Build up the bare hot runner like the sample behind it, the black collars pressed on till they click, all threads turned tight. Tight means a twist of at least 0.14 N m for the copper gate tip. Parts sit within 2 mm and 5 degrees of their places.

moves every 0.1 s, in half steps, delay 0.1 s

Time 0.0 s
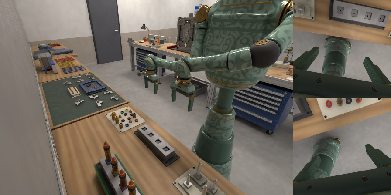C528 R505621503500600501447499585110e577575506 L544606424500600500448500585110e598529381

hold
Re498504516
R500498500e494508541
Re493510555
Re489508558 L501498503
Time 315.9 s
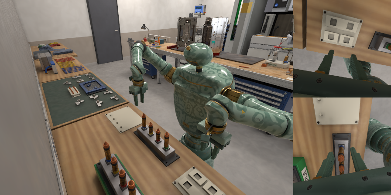C528 R484620458500600499566501575041e487547526 L558622357500600500443500582040e628585349

R445504601502468501500e477560603
R447506597502470501500e486564597
R454504580502476501500e491560576
R466504559502482501500e496546551
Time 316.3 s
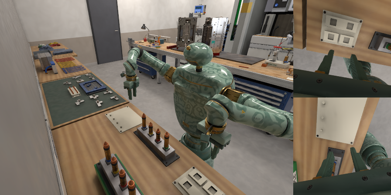C528 R473621478500600499548501588041e482560548 L558621357500600500443500582040e628585349

R483502532
hold
hold
hold
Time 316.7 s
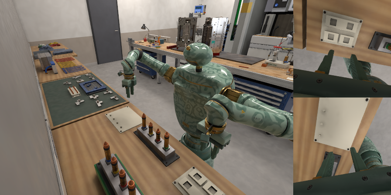C528 R470621484500600499543501590041e482566556 L558621357500600500443500582040e628585349

hold
hold
hold
R502500501
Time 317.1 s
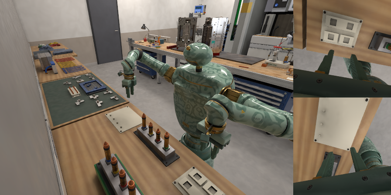C528 R469621484500600500543500590041e482566555 L558621357500600500443500582040e628585349

hold
hold
hold
hold
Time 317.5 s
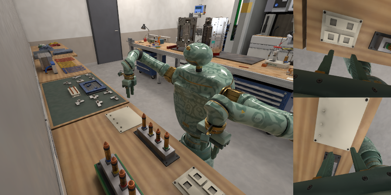C528 R470621484500600500543500590041e482566556 L558621357500600500443500582040e628585349

done
